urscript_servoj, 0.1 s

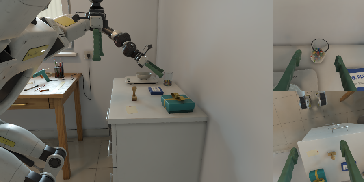R joints 170 3 -89 101 -84 43 -169, 434 11 1074, -1 0 -100, 0 100 0, 124. L joints -22 129 42 107 -20 -22 -56, 786 346 919, 80 -17 -58, -21 -98 0, 100. Torso joints 274. Camera 534 -879 1190, 8 95 -30, 100 -8 1
servoj([2.9605, 0.0487, -1.5477, 1.7575, -1.4597, 0.7453, -2.9496]) # right
rq_move(0) # right
servoj([-0.3809, 2.2516, 0.7402, 1.8603, -0.3417, -0.3828, -0.9779]) # left
rq_move(50) # left
set_torso([0.274])

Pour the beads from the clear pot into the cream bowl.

servoj([-0.4361, 2.2916, 0.7434, 1.8023, -0.2949, -0.3884, -0.9785]) # left
